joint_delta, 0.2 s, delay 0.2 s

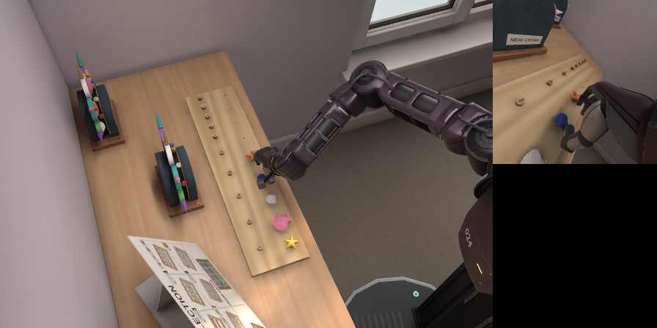R joints 60 60 -95 93 32 -76 120, 470 -393 62, 2 -4 -100, 40 -92 4, 25, tips 13 14 90, 13 65 92, 5 37 62, -8 34 56, -18 33 50. Torso joints 711. Base. Camera 578 315 1215, -5 -54 -84, -100 8 0

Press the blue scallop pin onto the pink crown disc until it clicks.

R492493502489502501511500t500500500i500500500m500500500r501500500l500500500 B500500500
